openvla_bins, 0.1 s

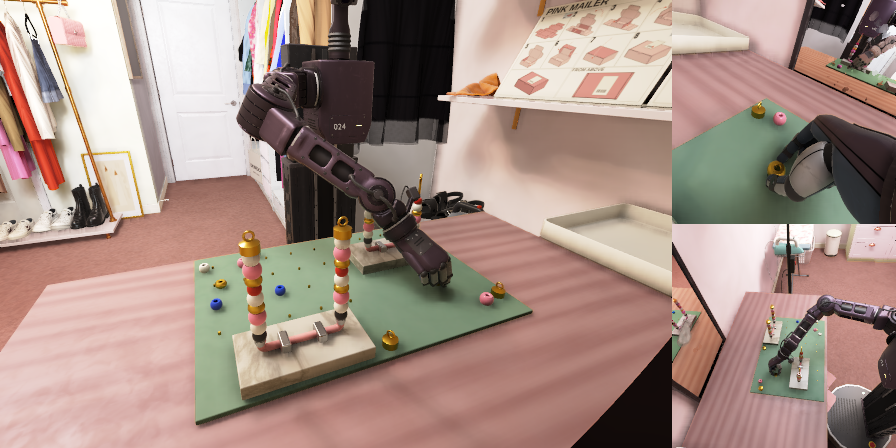R 195 105 618, 33 74 59, 56 35 -75, 8, tips 13 24 104, 13 52 106, 6 37 58, -8 33 52, -17 33 47. Base. Camera 370, 1 -91 -41

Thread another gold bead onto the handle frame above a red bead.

128 116 125 128 125 127 0 129 127 129 128 129 129 128 128 127 128 129 127 128 128 128 128 128 128
